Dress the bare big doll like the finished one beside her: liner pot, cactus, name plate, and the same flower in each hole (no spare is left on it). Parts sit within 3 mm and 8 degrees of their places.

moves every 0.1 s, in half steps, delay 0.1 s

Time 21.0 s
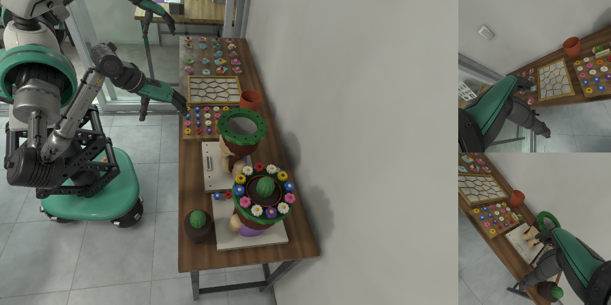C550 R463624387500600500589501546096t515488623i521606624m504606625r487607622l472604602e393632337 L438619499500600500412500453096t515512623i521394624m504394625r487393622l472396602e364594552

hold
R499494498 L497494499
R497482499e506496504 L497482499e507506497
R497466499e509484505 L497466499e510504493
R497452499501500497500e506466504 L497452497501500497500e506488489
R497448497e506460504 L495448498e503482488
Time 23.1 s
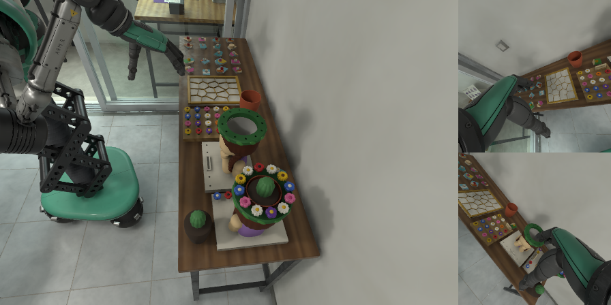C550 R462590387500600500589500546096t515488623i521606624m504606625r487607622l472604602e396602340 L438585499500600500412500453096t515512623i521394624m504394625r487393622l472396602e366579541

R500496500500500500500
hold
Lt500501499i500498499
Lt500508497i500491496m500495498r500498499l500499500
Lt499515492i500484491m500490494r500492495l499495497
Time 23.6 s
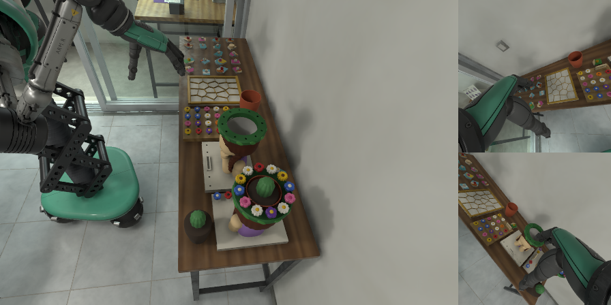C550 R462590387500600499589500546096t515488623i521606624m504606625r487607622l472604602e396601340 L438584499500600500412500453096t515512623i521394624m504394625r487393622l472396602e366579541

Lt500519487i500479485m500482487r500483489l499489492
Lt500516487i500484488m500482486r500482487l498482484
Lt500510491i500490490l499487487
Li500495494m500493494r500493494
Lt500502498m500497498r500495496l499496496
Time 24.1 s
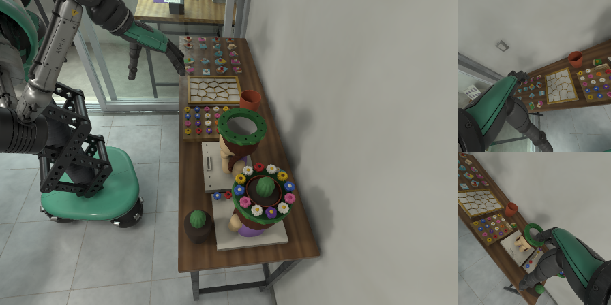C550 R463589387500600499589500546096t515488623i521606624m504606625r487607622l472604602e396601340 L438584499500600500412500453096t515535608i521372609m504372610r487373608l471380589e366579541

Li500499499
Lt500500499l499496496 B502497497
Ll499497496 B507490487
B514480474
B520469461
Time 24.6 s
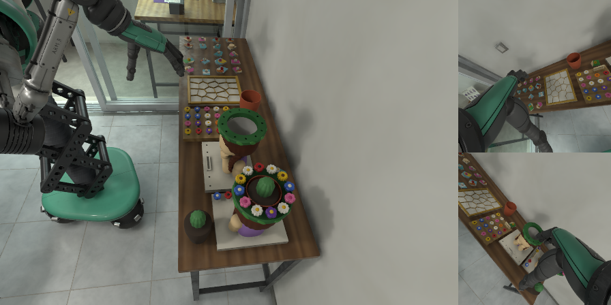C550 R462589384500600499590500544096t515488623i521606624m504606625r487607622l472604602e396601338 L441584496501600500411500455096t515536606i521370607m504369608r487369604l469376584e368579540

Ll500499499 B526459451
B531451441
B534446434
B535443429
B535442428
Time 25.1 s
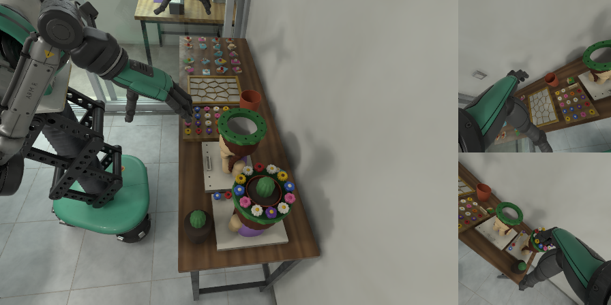C550 R472590343499600499597501526096t515488623i521606624m504606625r487607622l472604602e397601314 L473584457500600500404500474096t515536606i521370607m504369608r487369604l469375583e406579518

B535442429
B534445432
B531450438
B527457446
B522465457
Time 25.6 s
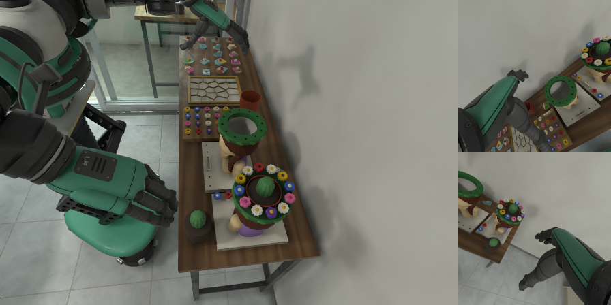C550 R471590292499600500600501502096t515488623i521606624m504606625r487607622l472604602e390601282 L499585403500600500400500497096t515536606i521370607m504369608r487369604l469375583e449579478

B516475469
B510486482
hold
hold
hold
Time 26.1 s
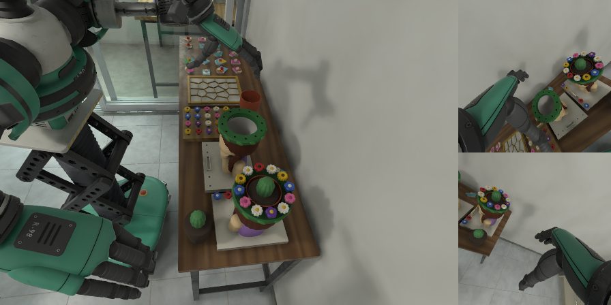C550 R467590276499600500600501494096t515488623i521606624m504606625r487607622l472604602e386601270 L504584384500600501400500505096t515536606i521370607m504369608r487369604l469375583e463579458

hold
hold
hold
hold
hold
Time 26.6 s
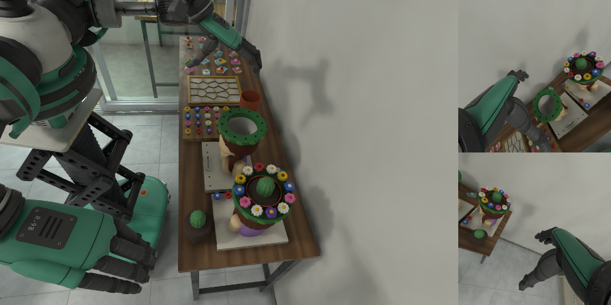C550 R467590276499600500600501494096t515488623i521606624m504606625r487607622l472604602e386601270 L504584385500600500400500505096t515536606i521370607m504369608r487369604l469375583e463579459

hold
L506512519t500496505i500506505m500505505r500505505l501504505e497500523
L516528537500502500500t500489509i500511509m500511509r500511509l503509510e493502549
L527546560500504500500t500489509i500513510m500513510r500513510l502510511e488518571
L533558577t500491507i500511508m500511508l501509509
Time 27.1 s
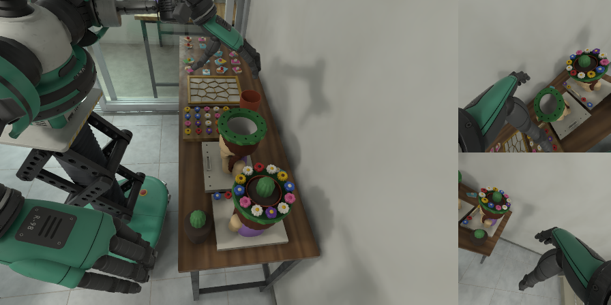C550 R467590277500600500600500494096t515488623i521606624m504606625r487607622l472604602e386601270 L506588390500600500400500506096t515530612i521378614m504377615r487377611l471381590e463579464

L535566587500504500500t500494504i500506504m500506504r500505504l500505504
L535568587499506498500t500495503m500503502r500503502l500503502
L534568586499506498500t501500500i500503501m500502500
L532568586500506500500t501492503i500510504m500506502
L532570586500506500500t500503498i500499500m500500501
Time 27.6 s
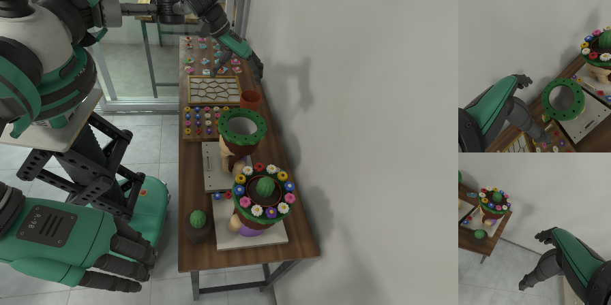C550 R467589277500600500600500494096t515488623i521606624m504606625r487607622l472604602e386601270 L515605412501600500401501511096t515521618i521387620m504386621r488384617l472388597e456590483

L533570588499506498500t500499500i500498499m500499500
L533570588499504498500t500502499i500495498m500497499
L532570586500504500500t501500500
L532572586500504500500t500501500
L532572586499504498500
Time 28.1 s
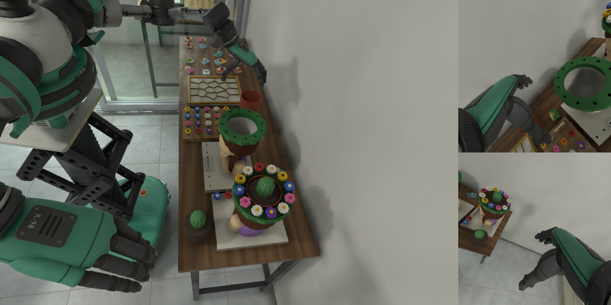C550 R467589277500600500600500494096t515488623i521606624m504606625r487607622l472604602e386601270 L524623434501600499401501515096t516520619i521386620m504386621r488385617l472388597e445598498

L532572586499504498500
L531572585
L529572585500502500500
L529572585500502500500
L529572585
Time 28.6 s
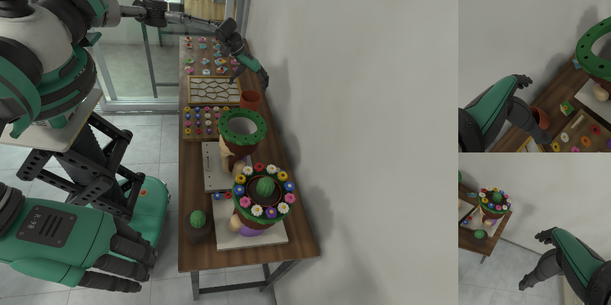C550 R467589277500600500600500494096t515488623i521606624m504606625r487607622l472604602e386601270 L532642455501600499402502519096t515521619i521386620m504386621r488385617l472388597e436602505

L529572585499502498500
L529570584
L526566578502502499500
L520554559
L514538542
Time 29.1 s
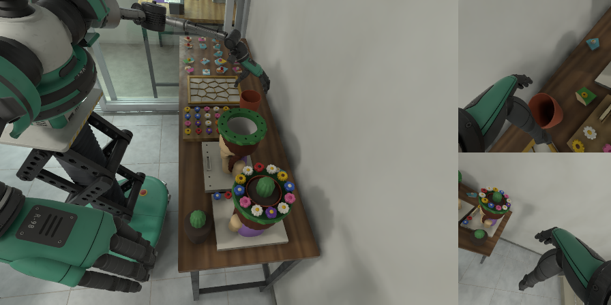C550 R467589277500600500600500494096t515488623i521606624m504606625r487607622l472604602e386601270 L540659476502600499402502520096t515521619i521386620m504386621r487385617l472388597e434606506

L507520521
hold
hold
hold
hold
L502510495
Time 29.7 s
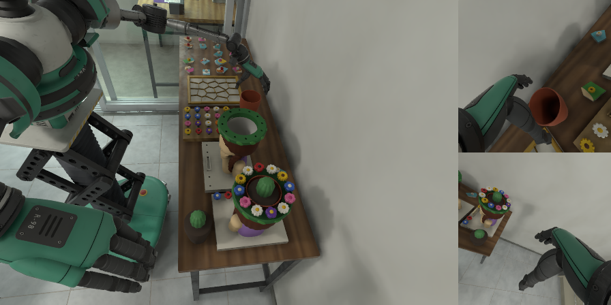C550 R467589277500600500600500494096t515488623i521606624m504606625r487607622l472604602e386601270 L541663480502600499402502520096t515521619i521386620m504386621r487385617l472388597e435608505

L504522489e506502493
L502530490
L502528495
L499530498
L499526498
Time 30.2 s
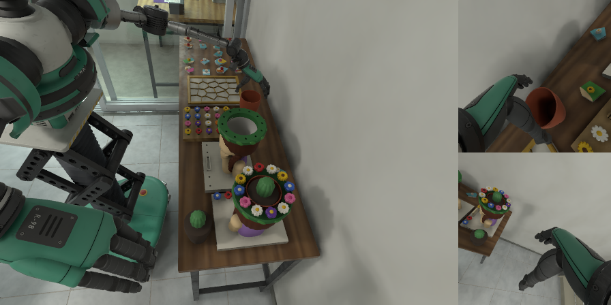C550 R467589277500600500600500494096t515488623i521606624m504606625r487607622l472604602e386601270 L542668478502600499402502520096t515521619i521386620m504386621r487385617l472388597e436609503

L500514500499500498500
hold
hold
hold
Lt500496502i500504502m500503502r500503502l500504503
Lt500490505i500509505m500509505r500509505l500508506
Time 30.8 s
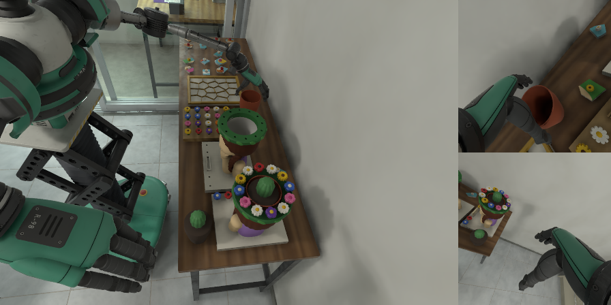C550 R467589277500600500600500494096t515488623i521606624m504606625r487607622l472604602e386601270 L542672478503600499402503520096t515521619i521386620m504386621r487385617l472388597e436611502

Lt500488505i500512505m500513504r500512504l501510507
Lt500488503i500513503m500513502r500512503l501510506
Lt500498501i500502501m500499500r500505501l500504502
L500500500t500496501i500500501m500499500r500504500l500502501
Lt500491502i500502501m500500501
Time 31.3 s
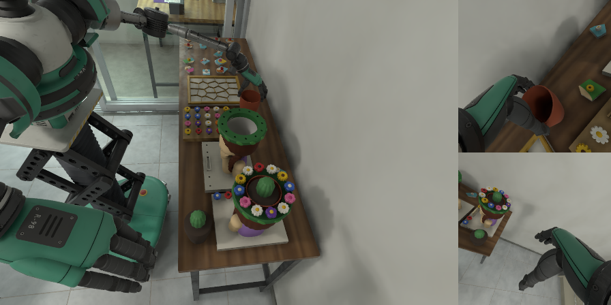C550 R467589277500600500600500494096t515488623i521606624m504606625r487607622l472604602e386601270 L542672478503600499402503520095t515508624i521399625m504399625r488399622l472401605e436611502

Lt500489503i500505502
Lt500489502i500507502m500505500
L500498500i500510502m500505500r500503500l500503501
L500496500
L500480500t500489502i499508502m500503500l500502501
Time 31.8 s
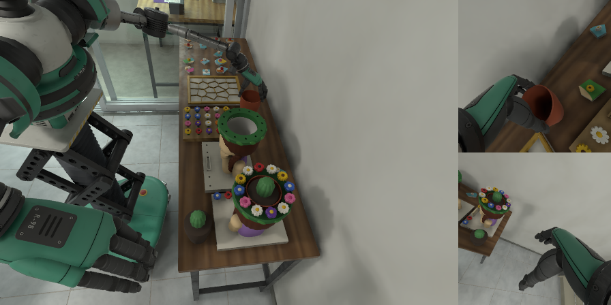C550 R467589277500600500600500494096t515488623i521606624m504606625r487607622l472604602e386601270 L542672478503600499402503520092t515506625i521398625m504399626r488402621l472402605e436610502

L500460500i499505501m500501500
L500438500
L498426495500502500500
L495410485500506500500
L493396475500508500500
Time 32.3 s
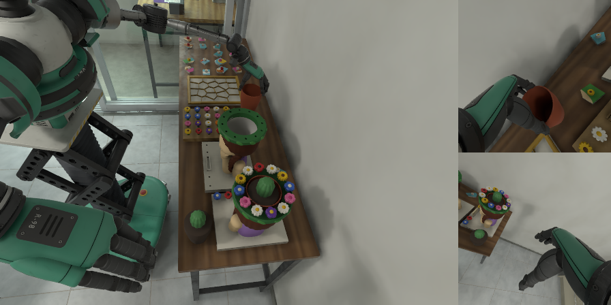C550 R467589277499600500600500494096t515488623i521606624m504606625r487607622l472604602e386601270 L542661478503600499402503521092t515508624i521400626m504400626r488403621l472403606e435607505

L489392461498510501500
L488394453498510501500e508468503
L485400443500512500500e513468499
L483404438501512502500e517468494
L482412429501514502500
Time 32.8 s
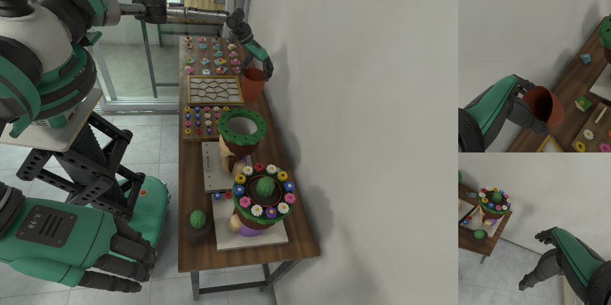C550 R467589277500600500600500494096t515488623i521606624m504606625r487607622l472604602e386601270 L539635468503600498404503529092t515508624i521400626m504400626r488403621l472404606e436599506

L482414425500514500500
L481422419498516501500t502487503
L480428412498516501500
L480436406500516500500
L480442402500516500500
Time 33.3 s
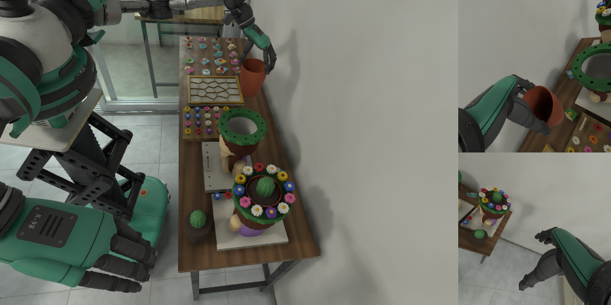C550 R467589277499600500600500494096t515488623i521606624m504606625r487607622l472604602e386601270 L533614448502600498409502541093t516508624i521400626m504400626r488403621l472404606e443594502

L478454398500516500500
L479464393498514501500
L480478391498514501500e535486451
L481488388500514500500
L482502392500512500500t499487503i499504501
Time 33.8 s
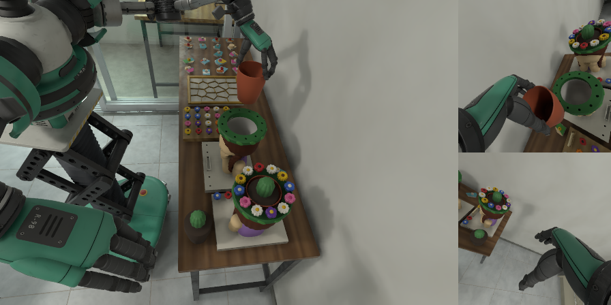C550 R467589277499600500600500494096t515488623i521606624m504606625r487607622l472604602e386601270 L528603422501600498415502553093t516508624i521400626m504400626r488403621l472404606e452591490

L484514400500510500500
L487518422500508500500
L492518447500506500500t500486503r500502500
L496510476
L499504492
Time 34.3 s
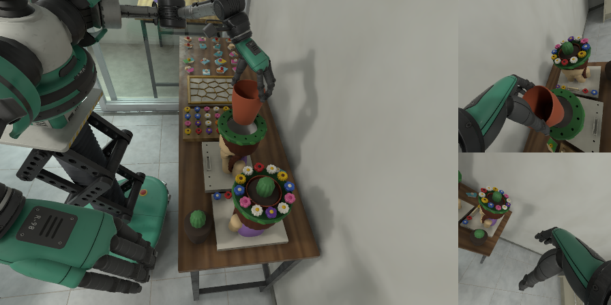C550 R467589277499600500600500494096t515488623i521606624m504606625r487607622l472604602e386601270 L524606400501600499420502560093t515508624i521399626m504400626r488403621l472404606e458591478

L500498500497500499500
hold
hold
L500518500
L500538500
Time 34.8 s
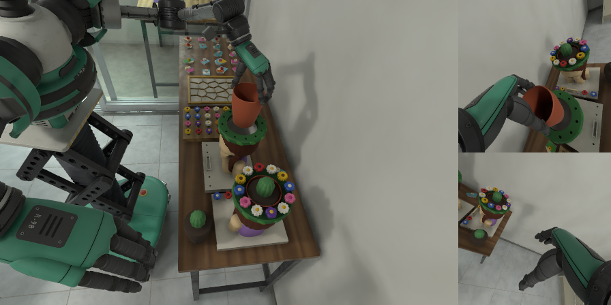C550 R467589277500600500600500494096t515488623i521606624m504606625r487607622l472604602e386601270 L524607399501600498420503560093t515507624i521399626m504399626r487404621l472404606e458592478

L499556503
L501564502
L501570502e490526511
L500572500e490524511
L498566501
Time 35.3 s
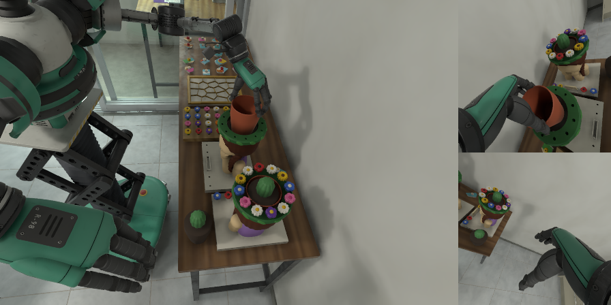C550 R467589277500600500600500494096t515488623i521606624m504606625r487607622l472604602e386601270 L525621399501600497420503560093t515507624i521399626m504399626r487403621l472404606e456598480

L497558499
L498540501
L498526501
L500516500
L500514500
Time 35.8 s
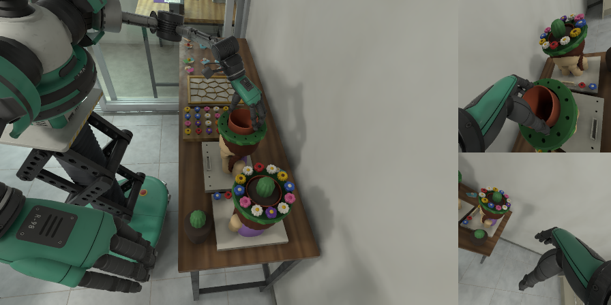C550 R467589277500600500600500494096t515488623i521606624m504606625r487607622l472604602e386601270 L524634399501600497420503560093t515507624i521399626m504399626r487404621l472404606e454603481

L502510499t499488502m501502500
hold
hold
hold
Lt499491502i500503501m500501500
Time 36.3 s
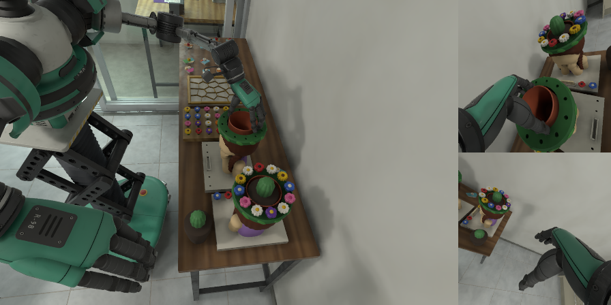C550 R467589277500600500600500494096t515488623i521606624m504606625r487607622l472604602e386601270 L524636399501600497420503560093t515507624i521399626m504400626r487404621l472404606e454604481

Lt500497501i500501500r500501500
Lt500501500i500499500m500499500r500499500
Li500498500m500498500r500498500l500499499
Lt500501500i500497499m500497500r500497500l500498499
Li500496499m500497500r500497500
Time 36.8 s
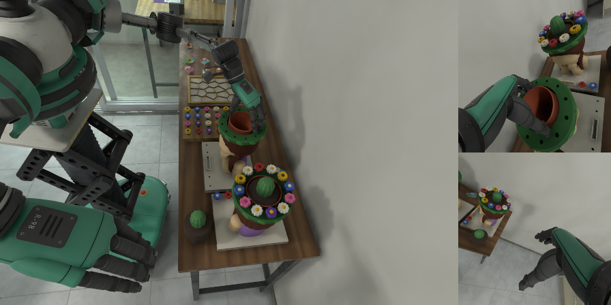C550 R467589277500600500600500494096t515488623i521606624m504606625r487607622l472604602e386601270 L525636399501600497420503560096t515509624i521399626m504399626r487403621l472403606e454604481

Lt500505498i500493497m500493499r500493500l500497499
Lt500509496i500491496m500491497r500486497l500493496
Lt500507496l501493496
Lm500496498l500490494
Li500494497
